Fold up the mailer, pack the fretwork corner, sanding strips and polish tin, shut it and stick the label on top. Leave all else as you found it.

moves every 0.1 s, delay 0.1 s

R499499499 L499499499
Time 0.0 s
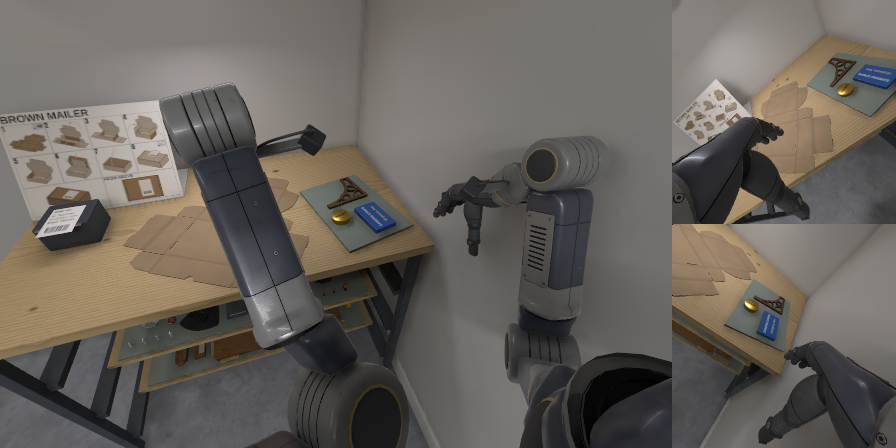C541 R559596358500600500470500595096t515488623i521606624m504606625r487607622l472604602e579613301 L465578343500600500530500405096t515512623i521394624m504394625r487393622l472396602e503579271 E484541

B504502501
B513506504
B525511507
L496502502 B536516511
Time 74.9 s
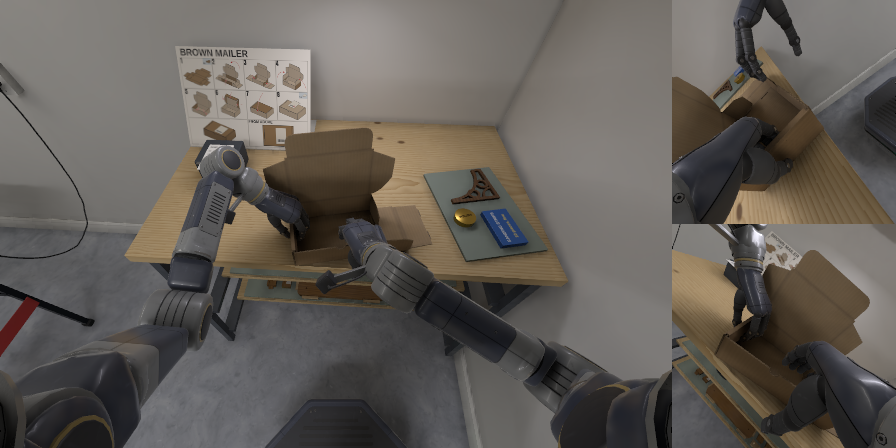C552 R509634334489597523476475594079t515498625i521592625m504592625r488593622l472585609e589620268 L468649356500600500400500505010t516454623i521427625m504432625r488434622l473412610e436615288 E500552

R535512509499505501500t500512500i500494500m500495500r500495500
R521525505499503501500t500506500i500496500m500496500r500496500
R508527498499502500500t500504500 L499499496500502500500
R498514490500504500500i500498500m500499500 L498499489500506500500
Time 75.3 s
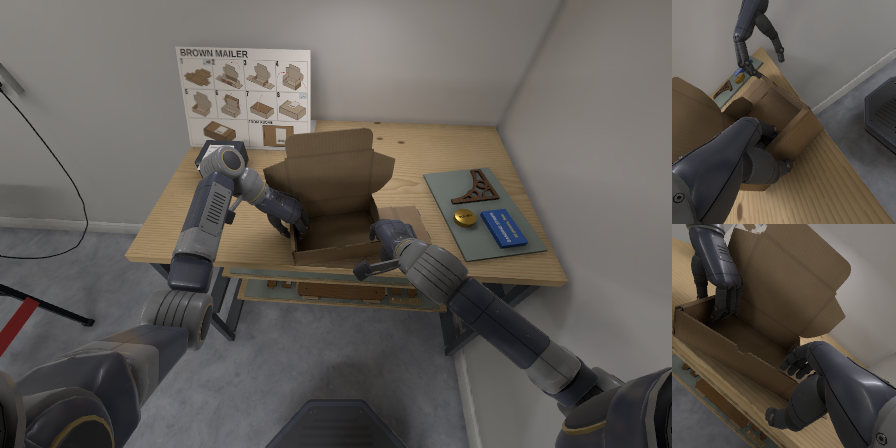C552 R523640339489597521484477596057t515510624i521582625m504582625r488583622l472583609e596618259 L468649356500600500400500505010t516454623i521427625m504432625r488434622l473412610e435615288 E500552

R493502485501506500500t500507500i500495500m500498500 L498500487500506500500
R492498483500507499500t500507500m500498500 L498500491500503500500
R493498483500507499500t500499500i500501500m500499500
R493498484500506500500t500497500m500501500
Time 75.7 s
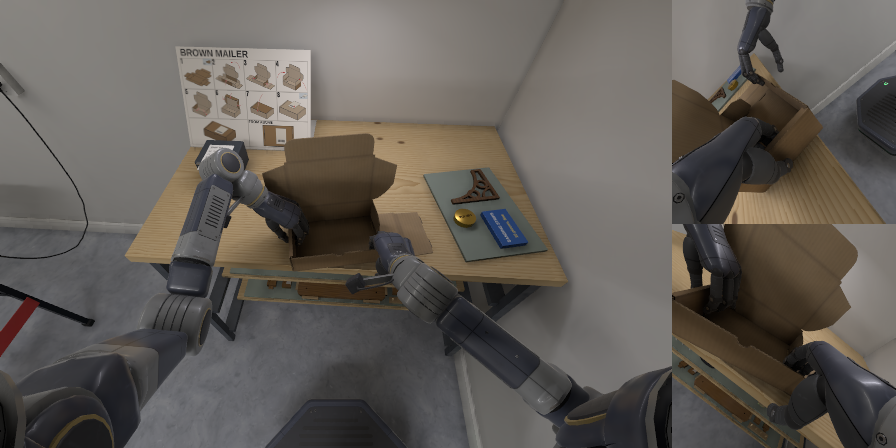C552 R522644334491597522491477597048t515516624i521578625m504580625r488581622l472583609e592622254 L468649353500600500401500512010t516454623i521427625m504432625r488434622l473412610e435617287 E500552

R494499484500506500500
R494499484500507500500
R494498484500507500500
R494498483500506499500
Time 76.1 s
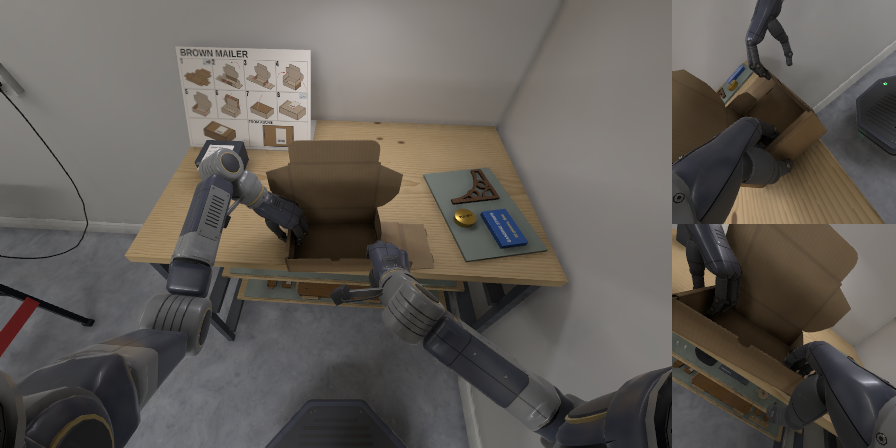C552 R519643327493597523501477597052t515514624i521580625m504581625r488581622l472583609e588624252 L468649353500600500401500512010t516454623i521427625m504432625r488434622l473412609e435616287 E500552

R495499486500505499500
Lt500498499i500501500
Lt500497499
Lt501496499
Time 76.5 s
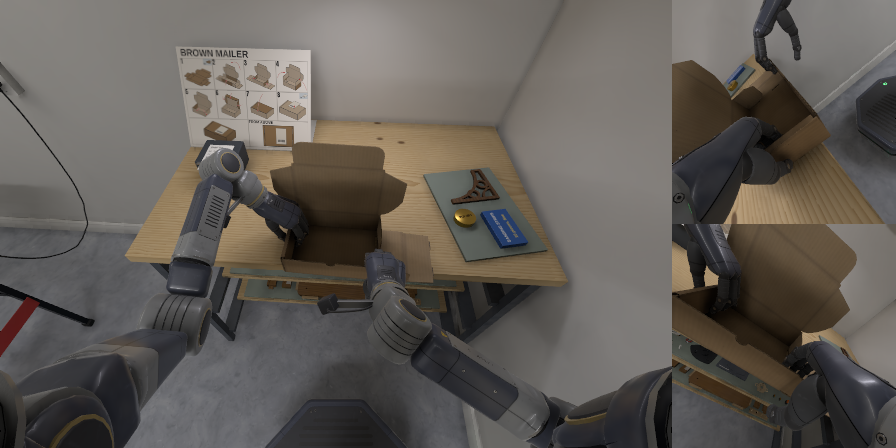C552 R518643322495597524508477597052t515514624i521581625m504581625r488581622l472583609e585626252 L468649353500600500401500512011t515455624i521427625m504432625r488433622l473411609e435616287 E500552

Li500501500
L500499499t500498499l500499500
L500497499t500500499i500499500r500501500l500499500
L501494499t500502500i500498500m500499500r500499500
L500488499t500503500i500496500m500497500r500497500l500498499
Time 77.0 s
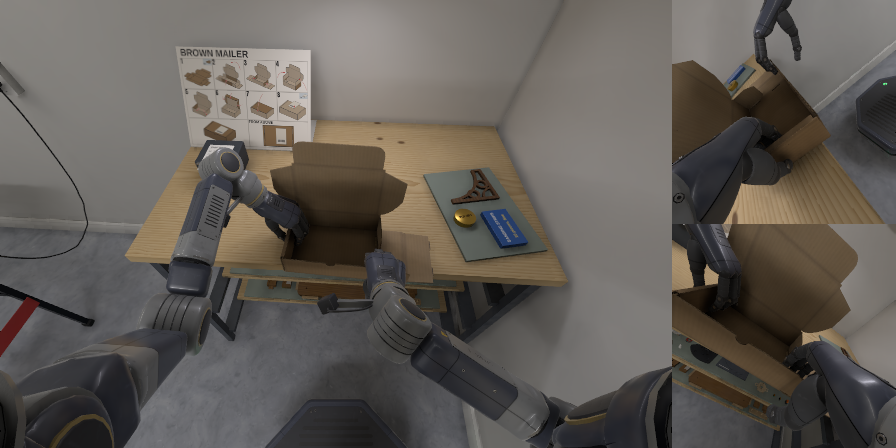C552 R518643322495597523508477597052t515514624i521581625m504581625r488581622l472583609e585626251 L468648353500600500401500512011t515455623i521428625m504432625r488433622l473411609e435616287 E500552

L500480499t500504500i500496500m500495500r500495500l500496499
L500470499t500511500i500493500m500493500r500493500l500493497
L500464499t500526501i500486500m500486500r500488500l499487495
L500461499t500532501i500482500m500482500r500486501l500490496
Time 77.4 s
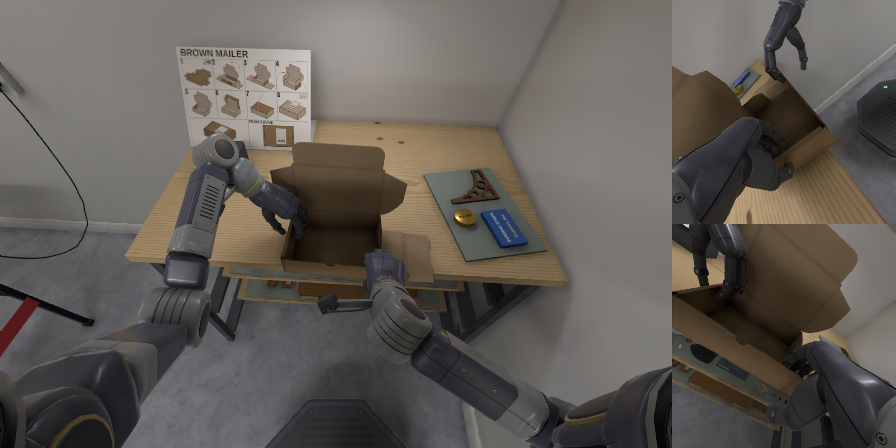C552 R518643322495597523508477597052t515514624i521581625m504581625r488581622l472583609e585626251 L468638353500600500401500512026t515464624i521421625m504425625r488426622l473408608e435615289 E500552

L505469497500496500500t500525500i500486500r500486500
L515487492500486500500i500495500m500495500r500493499l499494497
L522500488500478500500t500505500i500502500m500502500r500498499
L525504487500476500500i500505500
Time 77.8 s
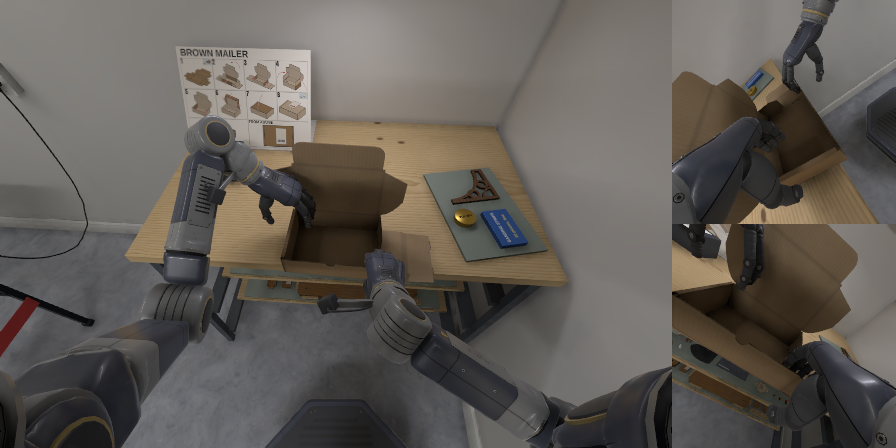C552 R518643322495597523508477597052t515514624i521581625m504581625r488581622l472583609e585626251 L472628351500600500400500498070t515492624i521405625m504410625r488412622l472397603e436614290 E500552

L525503487500475500500i500506500l500501500
L525503487500475500500i500505500l500503501
R506500501500500501500 L520511490500480500500l500503502
R518501505501501504500 L510527495l501505503
